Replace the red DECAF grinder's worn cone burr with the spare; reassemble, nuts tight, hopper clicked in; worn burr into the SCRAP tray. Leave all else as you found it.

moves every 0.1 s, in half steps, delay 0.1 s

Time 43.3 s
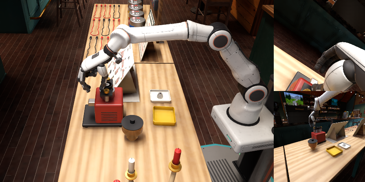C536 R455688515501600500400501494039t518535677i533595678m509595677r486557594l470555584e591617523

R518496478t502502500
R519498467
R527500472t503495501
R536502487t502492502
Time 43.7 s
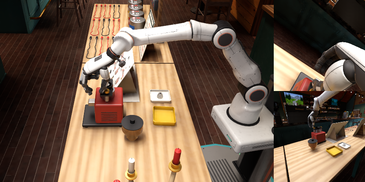C536 R458687510500600500400500494030t521544675i533595678m509595677r486557594l470555584e594614522

R532500513t500490502
R521500534t497489502
R502500546t494491501
R495500546t487492501
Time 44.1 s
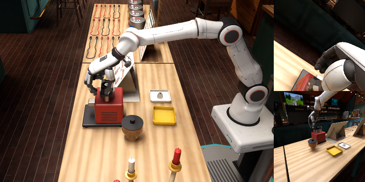C536 R464687512500600500400500495037t534537677i533595678m509595677r486557594l470555584e600610522

R505484536
R514472518t486513498
R477474495t495510499
R433492491t501506499
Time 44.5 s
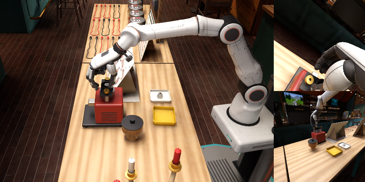C536 R464683517499600500400499495041t517533677i533595678m509595677r486557594l470555584e601609524

R442520492t505504500
R480530494
R509516494
R517502492
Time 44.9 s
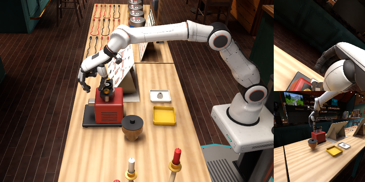C536 R455687515501600500400501494036t521538677i533595678m509595677r486557594l470555584e591617523

R518498478
R519500467
R527502472t500495500
R535502489t500493501
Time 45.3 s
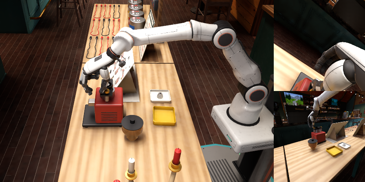C536 R458687510500600500400500494030t522543676i533595678m509595677r486557594l470555584e594614522

R531500515t499491501
R521500534t496490502
R503502547t493491501
R493500548t487491501
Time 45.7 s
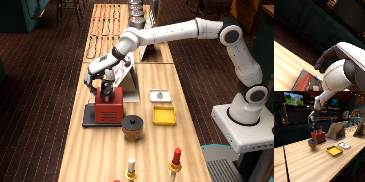C536 R464687511499600500400499495033t533541676i533595678m509595677r486557594l470555584e600610522

R509488539t485491502
R520476529t480492502
R478478519t477496501
R430492498t486506498
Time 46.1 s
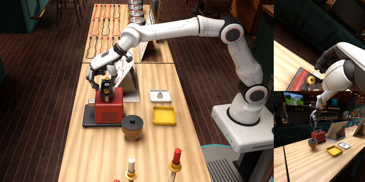C536 R465683517499600500400499495045t522529678i533595678m509595677r486557594l470555584e601609523

R440522490t499507499
R481530493t505507499
R508516495
R517502492t504502500
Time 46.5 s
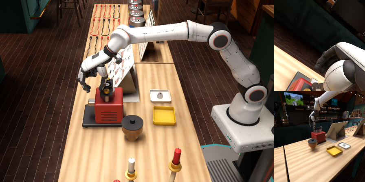C536 R455687516501600500400501494037t519536677i533595678m509595677r486557594l470555584e591617523

R517498477
R517500466
R527502472
R535502489t502494501
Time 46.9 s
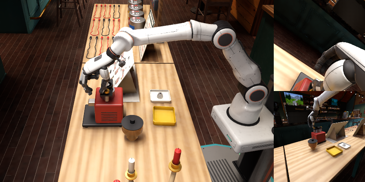C536 R458687510500600500400500494031t521543676i533595678m509595677r486557594l470555584e594614522

R532502513t500491501
R521502534t497490501
R503502547t494491501
R495500546t487491501
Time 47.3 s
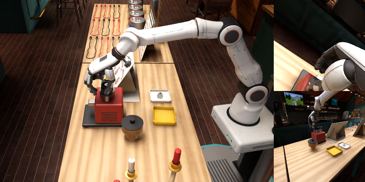C536 R464687511499600500400499495033t534541676i533595678m509595677r486557594l470555584e600610522

R512496538t485491502
R532494527t477492501
R533494511t475495500
R520498484t488504499
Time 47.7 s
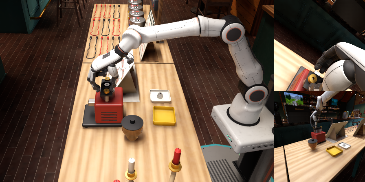C536 R467686517499600500400499495043t520531677i533595678m509595677r486557594l470555584e602608523

R507506481t502506499
R502508494t506506500
R502504501
Rt503502500
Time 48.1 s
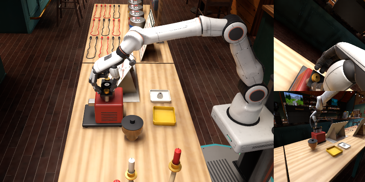C536 R468687514500600500400500494037t519536677i533595678m509595677r486557594l470555584e604607523

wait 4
R503498502
hold
hold
hold
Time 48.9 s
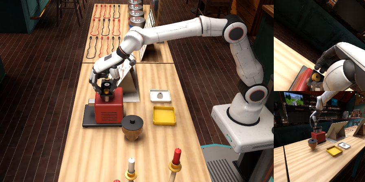C536 R469687514500600500400500494036t521538676i533595678m509595677r486557594l470555584e604607523

Rt500504500i500496500m500496500
hold
Rt500504500i500496500m500496500
Rt500499500i500496500m500496500
Ri500496500m500496500
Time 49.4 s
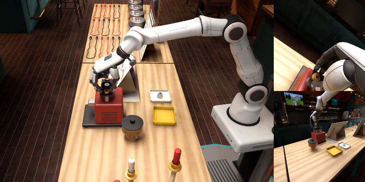C536 R469687514500600500400500494029t521540677i533591678m509591677r486557594l470555584e604607523

Ri500496500m500496500
Ri500496500m500496500
Ri500496500m500496500
Ri500496500m500496500
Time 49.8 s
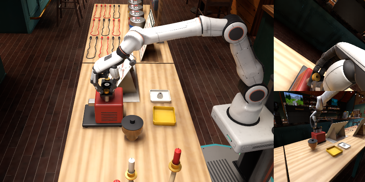C536 R469687514500600500400500494026t521539677i533586678m509585678r486557594l470555584e604607523

Ri500496500m500496500
Ri500496500m500496500
Ri500495500m500496500
Ri500495500m500495500
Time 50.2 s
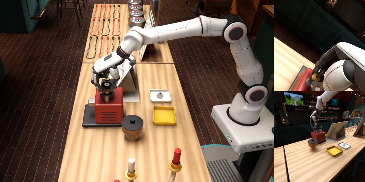C536 R469687514500600500400500494022t521538677i533581678m509581678r486557594l470555584e604607523

Rt501506499i500499499m500499499
Rt501513497i499497498m499496497r500500497l500501498
Rt502520495i498494497m499494496r500500496l501500496
R503496499500494500500t502520495i498492497m499492496r500500496l501501496
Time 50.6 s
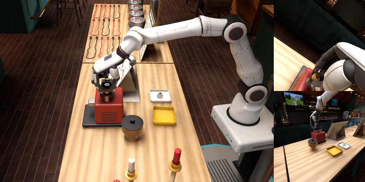C536 R469687514500600500400500494018t521541676i534580678m509580677r486557593l470556583e604607523

R502494501500482500500i498490497m500491497r500500496l501501496
R502492501500474500500r500500496l501501496
R502492501500472500500r500500496
R502492501498474499500m499491496r500501496l500501497
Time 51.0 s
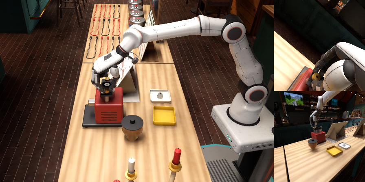C536 R469686514500600501402500480017t521542676i533580678m509580678r486557587l470557578e603608524

R502492501498474499500r500501496l500501497
R502492501499478502500
R502492501r500501496l500501497
R501482498
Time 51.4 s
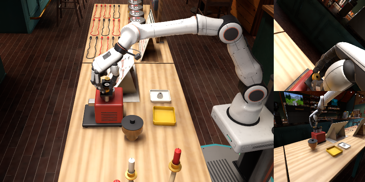C536 R469685514500600501407500464017t521542676i533580678m509580678r486558583l470558575e601609526

R500466493498502499500
R494462472498504499500r499502498l500501499
R482478442500510500500
R474502417500514500500
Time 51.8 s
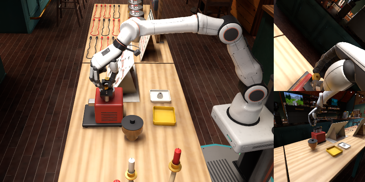C536 R467679510500600500406500466017t521542676i533580678m509580678r486559580l469559572e601609525

R472524409500514500500r500502499
R474544413500514500500
R477560424501512503500
R478572430501510503500
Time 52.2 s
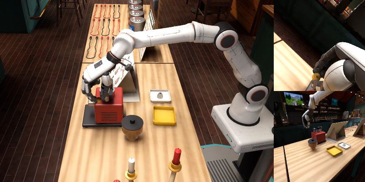C536 R461686491501600500403501476017t521542676i533580678m509580678r486561579l469560572e595614518

R481580433499510502500
R480582438499510502500
R481584441499510502500
R482584442501510503500
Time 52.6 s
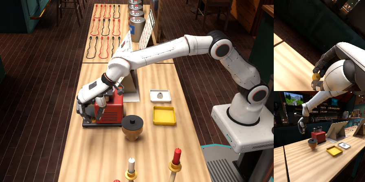C536 R456704477501600500401501484017t521542676i533580678m509580678r486561579l469560572e588621511

R483584440501510503500
R481584441501510503500
R480584442499510502500
R486580451498506503500
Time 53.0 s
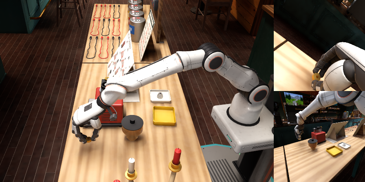C536 R452723464501600501400502492017t521542676i533580678m509580678r486561579l469560572e580631503

R493570470500504504500
R497554486
R499538497
R501522503t501509498i499495498m500496498
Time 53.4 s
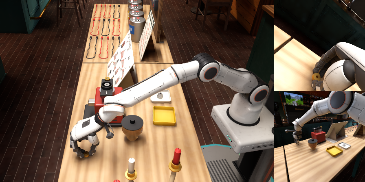C536 R450737458501600500400501495017t521542676i533580678m509580678r486561579l469560572e576641498

R502508501t501500500i500499500m500499500
Rt500499500i500501500m500501500
R502498501t500499500i500502500m500502500
Rt500499500i500502500m500502500
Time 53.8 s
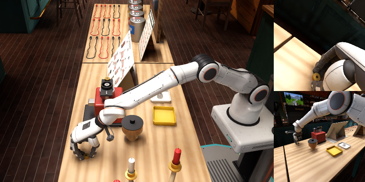C536 R450739457500600500400500494020t521540676i534581678m509581678r486561579l469560572e575641497

Rt500498500i500503500m500503500
Rt500491500i500513500m500514500r500498505l501498504
Rt500490500l500498504
Rt501491500m500510500r500497510l501497508
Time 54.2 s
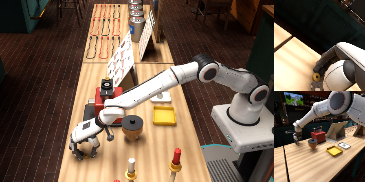C536 R450739458500600500400500494033t521535676i534589678m509590678r486560582l469558574e575641497

Rt501497500l500499505
R501486503t501501500r500500505l500500505
R502462504t500503500r500500503l500500502
R505438515t500504500r500500503l501500502
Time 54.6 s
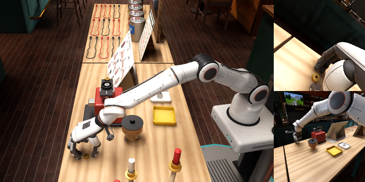C536 R450738458500600500400500494044t521530676i534595678m509596678r486558590l469557581e575641497

R508424536t500504500l501500502
R513422555t500504500r500499502l501500502
R514420563t500504500l500499502
R516418565
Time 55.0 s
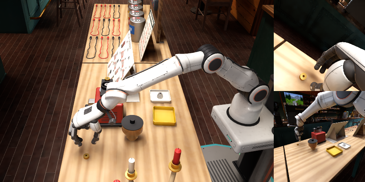C536 R451722466499600500400499494039t522535676i534595678m509596678r486557593l470557583e580632502

R517416567l500499501
R517418567
R516418569
R516418569
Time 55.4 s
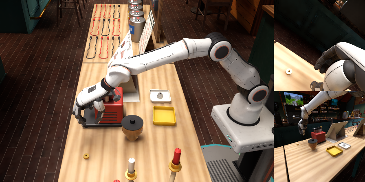C536 R454704480499600500400499494037t522537676i534595678m509596678r486557593l470555585e587622509

R516418569
R516422572
R519432578
R521452587
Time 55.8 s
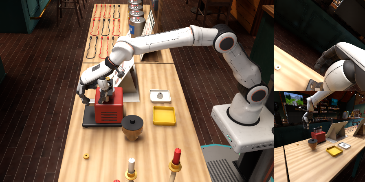C536 R458687495499600500400499494037t522537676i534595678m509596678r486557593l470555585e593615515

R522474597
R522490604
R524496605501500498500
R523498602
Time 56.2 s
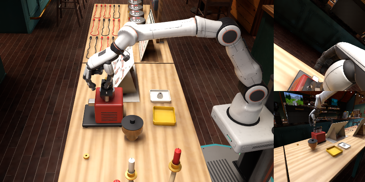C536 R462682517499600500400499494037t522537676i534595678m509596678r486557593l470555585e599611523

R523498602
R522498589
R517498567
R512500541
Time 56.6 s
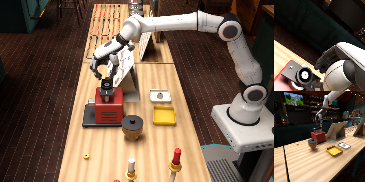C536 R467682537500600499400500494037t522537676i534595678m509596678r486557593l470555585e602609530

R505498518
hold
hold
hold
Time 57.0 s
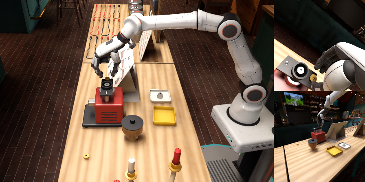C536 R468682541500600500400500494037t522537676i534595678m509596678r486557593l470555585e603609531

R498512492
R493524484
R495528485
R495520492
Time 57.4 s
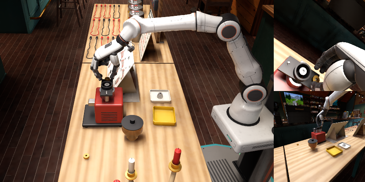C536 R467686539500600500400500494037t522537676i534595678m509596678r486557593l470555585e601609531

R492510502
R487502509
R485498524t499502500
R485500535
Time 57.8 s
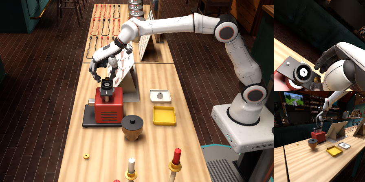C536 R464688539500600500400500494042t524533677i534595678m509596678r486557593l470555585e599611531

R474500533t495508499
R466500516t495513498
R470498488t499515498
R484496466t502513498
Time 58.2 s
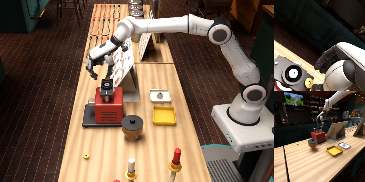C536 R459688544501600500400501494040t517534677i534595678m509596678r486557593l470555585e594615533

R501496458t505509499
R511494457t508504500
R498480473t509497502
R486466491t506493502
